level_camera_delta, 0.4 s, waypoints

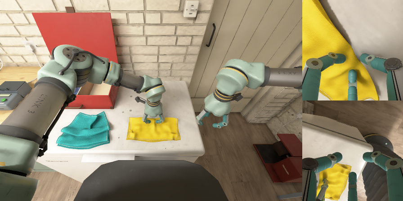R 242 469 304, 0 100 0, -21 0 -98, 46, tips 0 -32 147, 27 15 146, -27 15 147. L 10 587 388, 0 100 5, 0 -5 100, 32, tips 0 25 146, 21 -12 145, -20 -12 145. Base. Head 0 48. Camera 601, 0 75 67, 100 0 0

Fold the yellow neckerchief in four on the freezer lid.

R476506493500514500499t500501500i499500500m500500500 L500503499500500500477t500493498i493504498m507504498 B500500500
